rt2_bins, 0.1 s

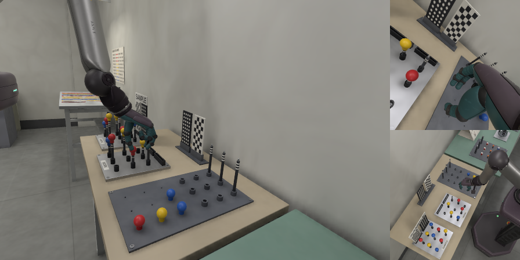R 463 91 959, 0 0 -100, 98 21 0, 37, tips 15 21 124, 24 73 125, 7 73 125, -10 40 66, -22 39 60. Base. Camera 369 -553 1208, 40 87 -27, 91 -40 8

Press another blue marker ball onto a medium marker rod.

0 137 113 123 128 128 118 156 128 128 128 128 128 128 128 128 128 128 128 128 128 128 128 128 128 128
